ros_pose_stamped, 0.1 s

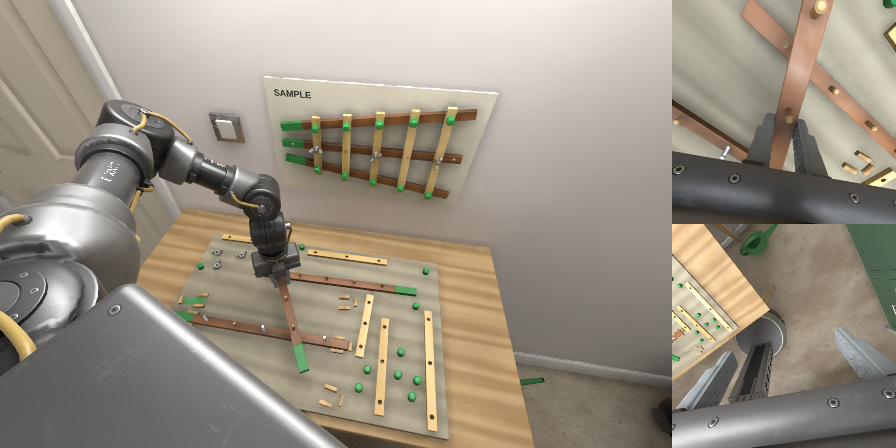R 453 -358 540, 0 0 -100, 0 -100 0, 110. L 413 409 86, 0 0 -100, 78 -62 0, 21. Base. Head 33 47. Camera 117 44 781, 58 37 -73, 54 -84 0
right_pose: {position: {x: 0.4530, y: -0.3576, z: 0.5395}, orientation: {x: 1.000, y: 0.000, z: 0.000, w: 0.000}}
right_gripper: {position: 0.1100}
left_pose: {position: {x: 0.4128, y: 0.4086, z: 0.0865}, orientation: {x: 0.901, y: 0.435, z: 0.002, w: 0.002}}
left_gripper: {position: 0.0213}
base: {forward: 0.0000, left: 0.0000, turn_left: 0.000}
head: {pan: 0.572, tilt: 0.813}

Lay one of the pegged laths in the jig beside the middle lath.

right_pose: {position: {x: 0.4532, y: -0.3581, z: 0.5391}, orientation: {x: 1.000, y: 0.000, z: 0.000, w: 0.000}}
left_pose: {position: {x: 0.4091, y: 0.4109, z: 0.0863}, orientation: {x: 0.960, y: 0.280, z: 0.001, w: 0.002}}
left_gripper: {position: 0.0000}
base: {forward: 0.0001, left: 0.0000, turn_left: 0.000}
